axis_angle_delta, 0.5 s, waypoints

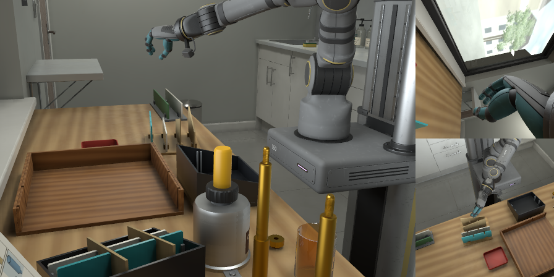R 451 -245 273, 9 -67 -74, 79 -40 46, 17, tips 13 25 105, 18 54 105, 3 54 105. Base. Camera 666 964 401, -28 -92 -29, -96 29 1

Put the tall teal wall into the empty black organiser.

position: 1.9 -1.7 -16.1; rotation: 0.34 0.69 0.64 35.4; gripper: 1.7; thumb: 0.0 0.0 0.0; index: 0.0 0.0 0.0; middle: 0.0 0.0 0.0
base: 0.0 0.0 0.0
